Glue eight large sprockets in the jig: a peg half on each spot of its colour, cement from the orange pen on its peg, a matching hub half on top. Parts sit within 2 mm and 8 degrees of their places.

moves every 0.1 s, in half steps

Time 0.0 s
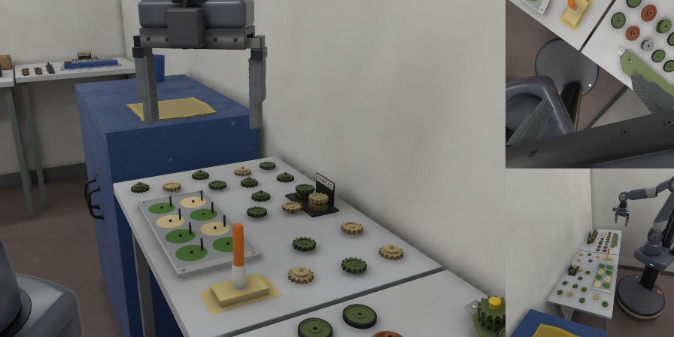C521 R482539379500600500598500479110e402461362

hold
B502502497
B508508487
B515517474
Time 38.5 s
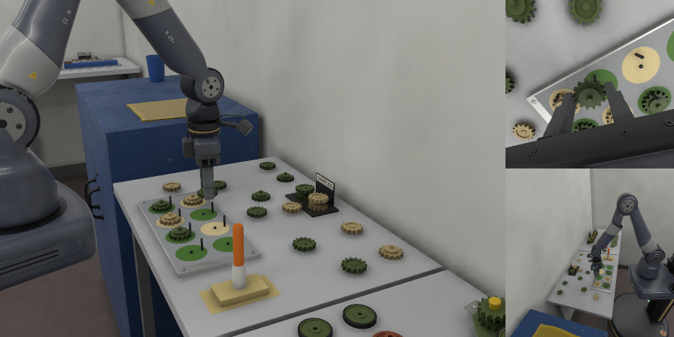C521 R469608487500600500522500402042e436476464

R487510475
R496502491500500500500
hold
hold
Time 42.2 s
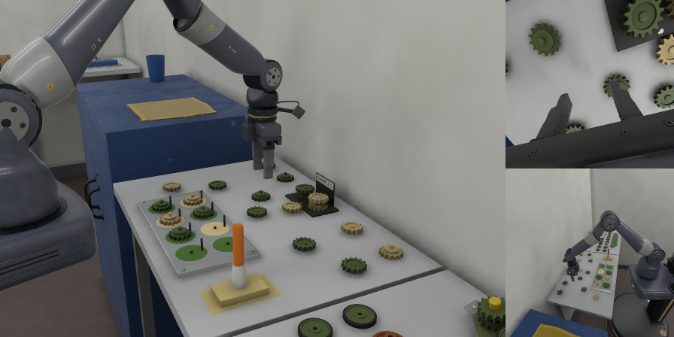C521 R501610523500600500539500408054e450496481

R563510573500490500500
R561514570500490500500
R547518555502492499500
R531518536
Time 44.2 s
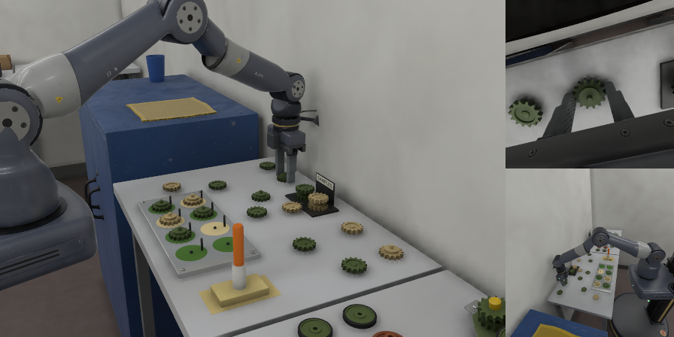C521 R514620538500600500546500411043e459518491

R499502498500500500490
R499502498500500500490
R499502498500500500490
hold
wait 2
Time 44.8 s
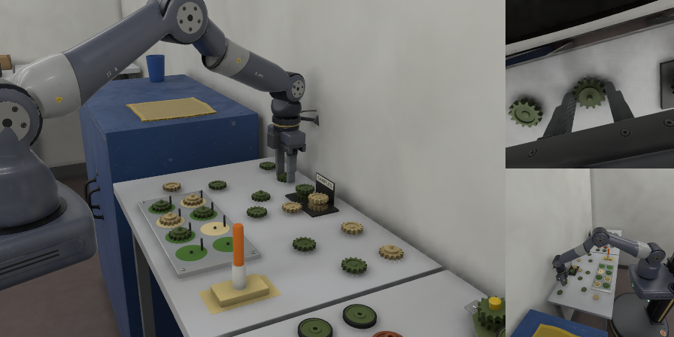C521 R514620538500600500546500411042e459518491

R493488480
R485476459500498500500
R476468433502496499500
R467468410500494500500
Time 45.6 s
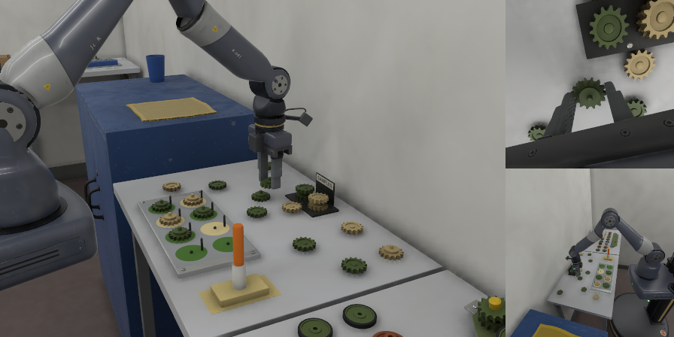C521 R503611506500600500552500415042e453494475

R462486397500494500500
R462486397498494501500
R461488395498494501500
R463490398500494500500
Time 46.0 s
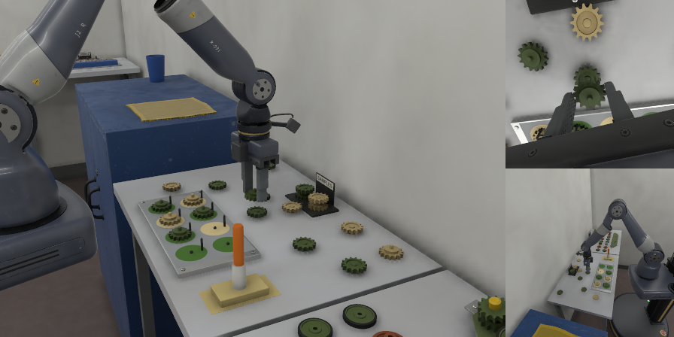C521 R494609484500600500556500417042e448484463

R464492400500494500500
R462492397498494501500
R461496395498492501500
R463500398
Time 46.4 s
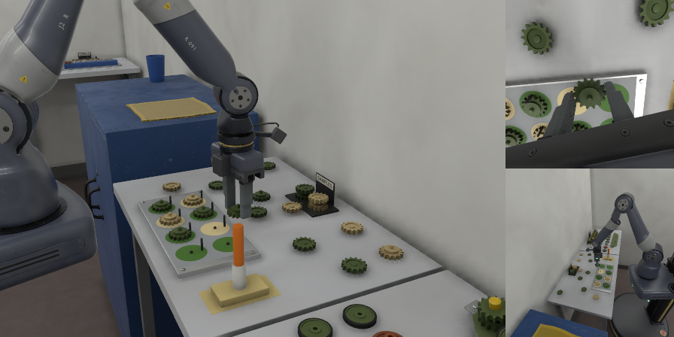C521 R487608464500600500560500420042e445477451

R472508421500496500500
R481512447
R488510474498498501500
R496502491
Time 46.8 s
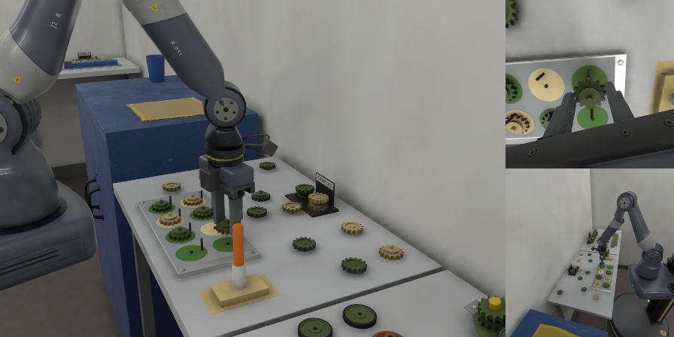C521 R483610452500600500561500421042e444476445

hold
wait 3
R498500501
R500502503
hold
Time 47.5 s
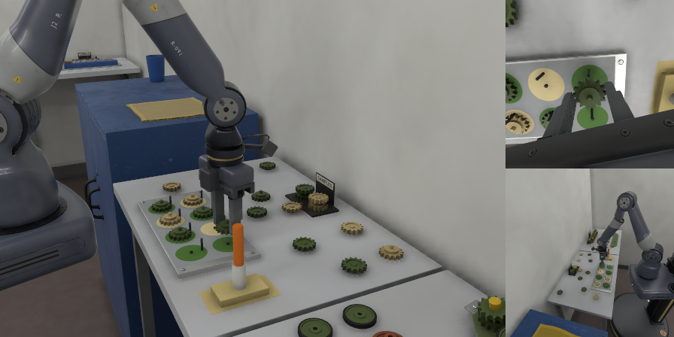C521 R483610452500600500561500421042e445476445

hold
R499498498
hold
R499502498
R499510498500498500500
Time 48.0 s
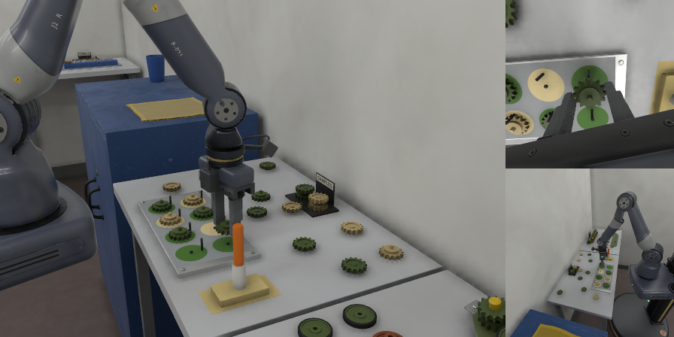C521 R483610452500600500561500421042e445477445

R499522498
R499532498
R500530500
R500520500
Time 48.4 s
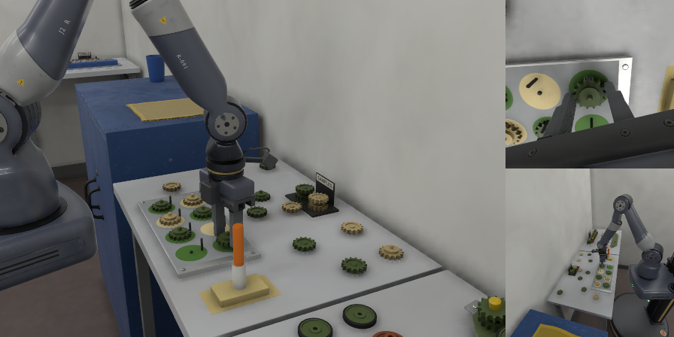C521 R483616452499600500562500422042e450480446

R500512500
R497506500
R497504500500500500512
hold
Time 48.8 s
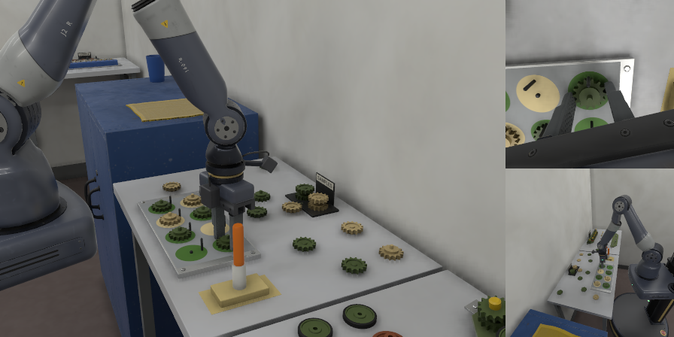C521 R483618452500600500562500422047e451481446

hold
hold
R500498500
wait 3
R509478499500502500500
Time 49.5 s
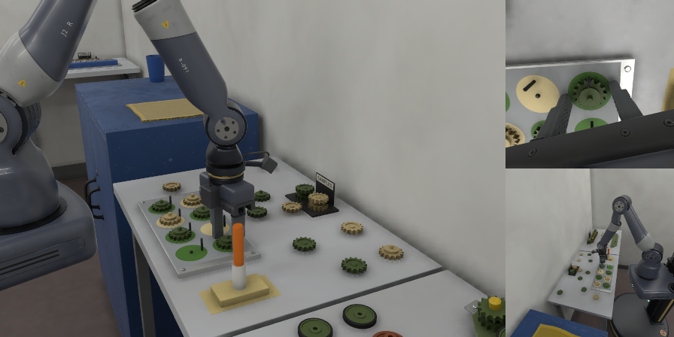C521 R483618452499600500562500422054e451481446

R522458496500504500500
R551452495500508500500
R582456494500512500500
R599470493500514500500
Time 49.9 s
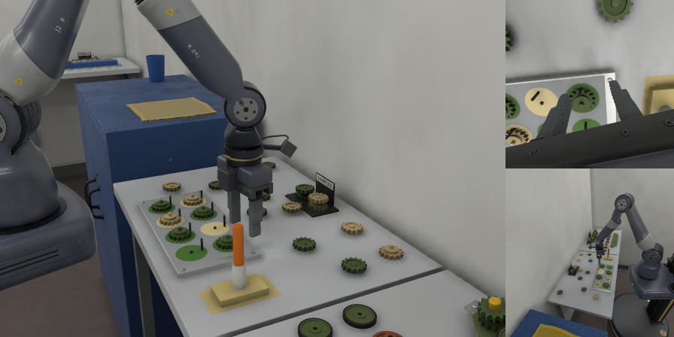C521 R491610451500600500559500419054e449479444

R605482491500514500500
R606490489499514498500
R605496491500512497500
R606502492502512499500
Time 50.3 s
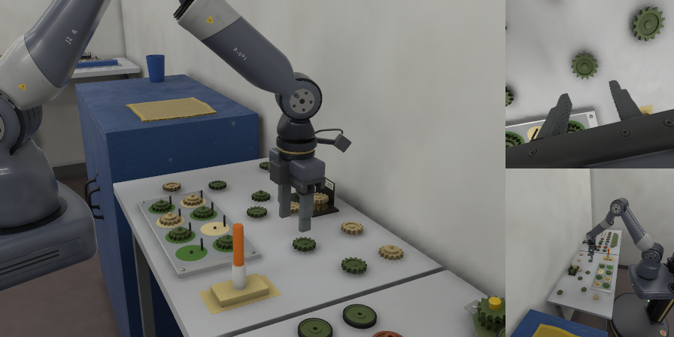C521 R517606449500600500549500413054e458487443

R606506492500514500500
R606510492499514498500
R607514491499514498500
R605518491500514497500
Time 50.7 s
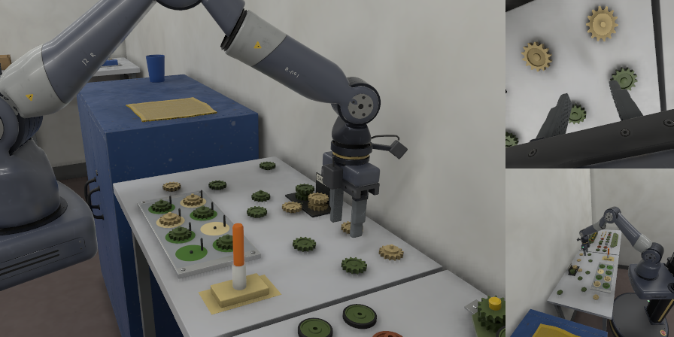C521 R540608447499600500539500408054e470502442

R603522492500512497500
R580524494500510497500
R554524496499508498500
R526514498
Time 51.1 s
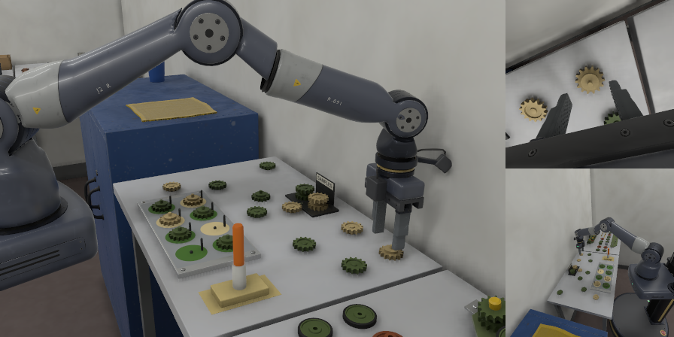C521 R557613446499600500532500405054e479522441

R507504500
hold
R499496498502500499500
hold
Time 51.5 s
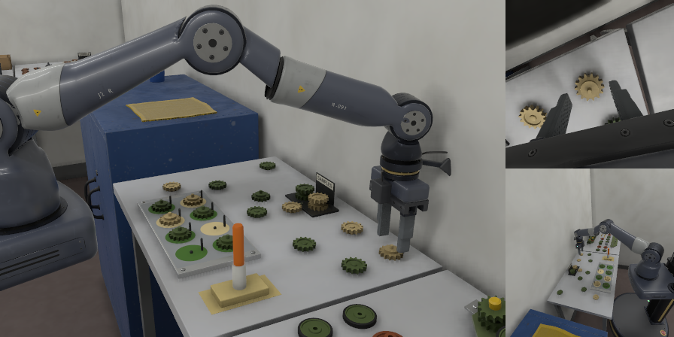C521 R558614446500600500532500405054e480524441

hold
hold
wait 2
R496496501
hold
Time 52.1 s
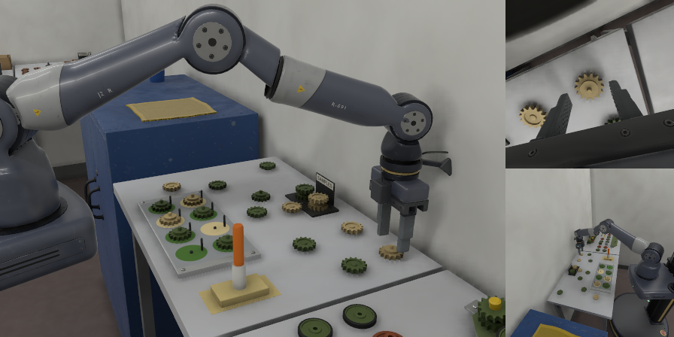C521 R558614446500600500532500405054e480523441

hold
hold
R497518500
R497534500
R498530501
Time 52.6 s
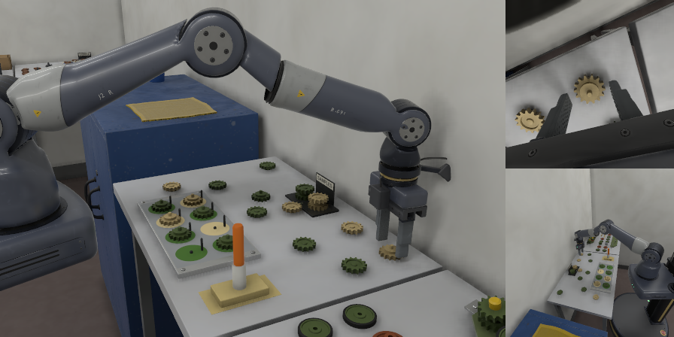C521 R558618446500600500532500405054e481525441

R500512500500500500460
R497506500500500500460
R497504500500500500460
R499500498500500500460
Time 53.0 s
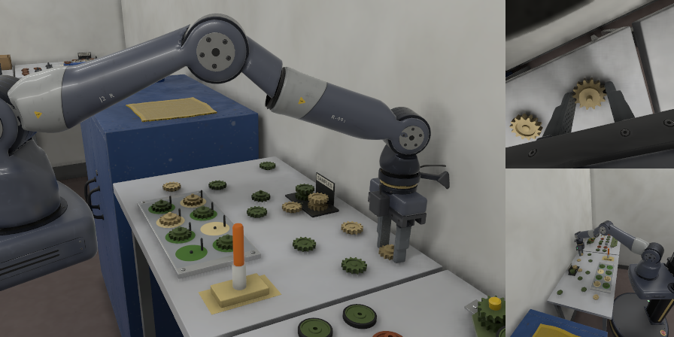C521 R558620446500600500532500405043e481527441

R499500498500500500490
R499500498499500498490
R497500500500500500490
hold
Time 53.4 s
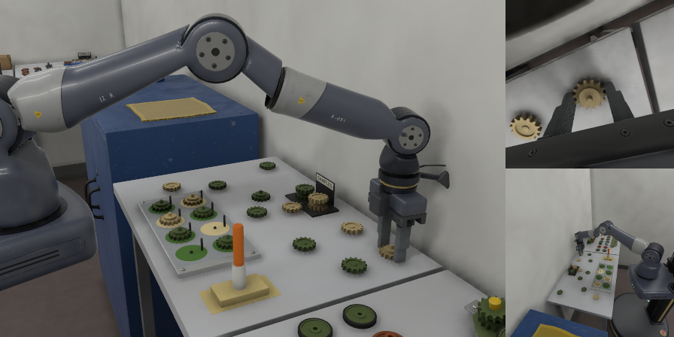C521 R558620446500600500532500405042e481527441

hold
hold
R482486503
R463474510
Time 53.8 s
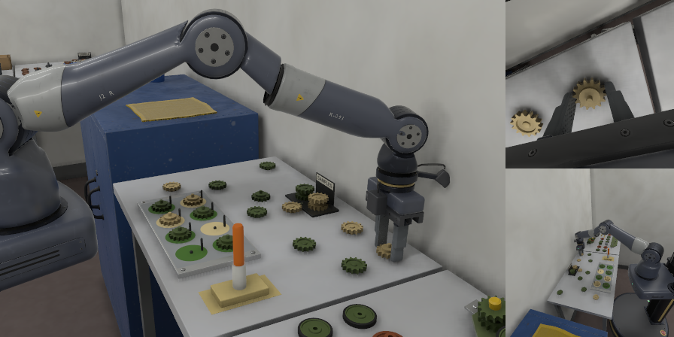C521 R556619446500600500532500405042e481525441

R436466517499502498500
R415470522500504500500
R402472525500504500500
R402478525500504500500
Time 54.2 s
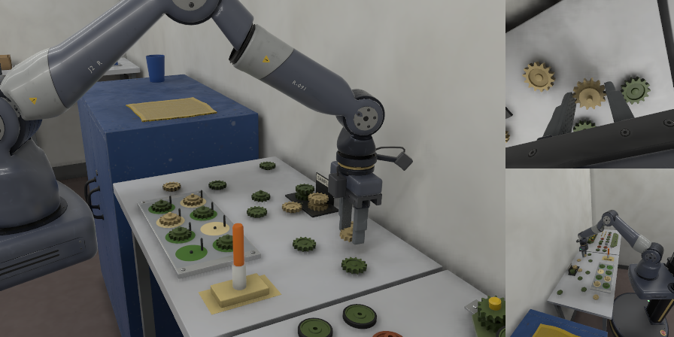C521 R538613451501600500529500404042e472505444

R402480525
R400482526501504502500
R402486525
R397488525500504503500
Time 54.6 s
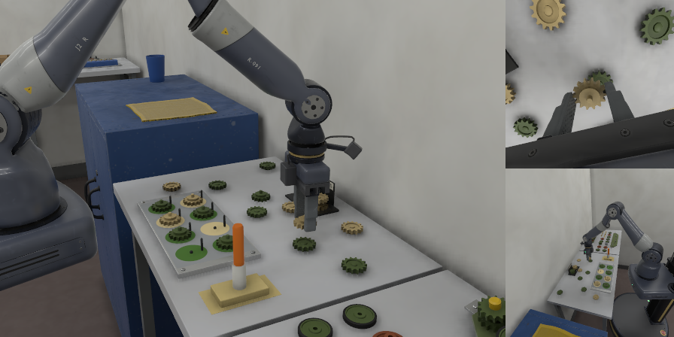C521 R517610457501600500527500404042e461491447

R402488525498504501500
R402488525500504500500
R400492526501504502500
R400494526501504502500
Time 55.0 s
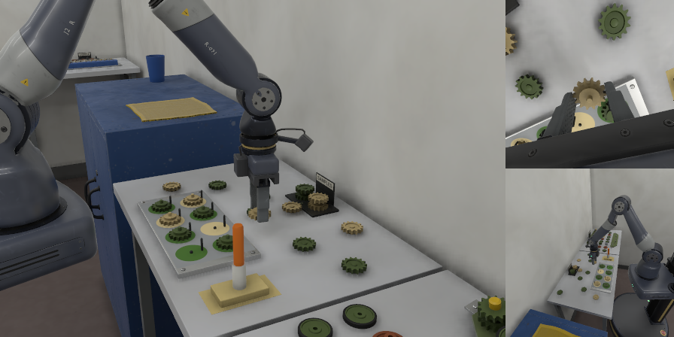C521 R495608463500600500524500403042e450481450

R402496525500504500500
R403500523500504500500
R424508518
R449512512501502502500
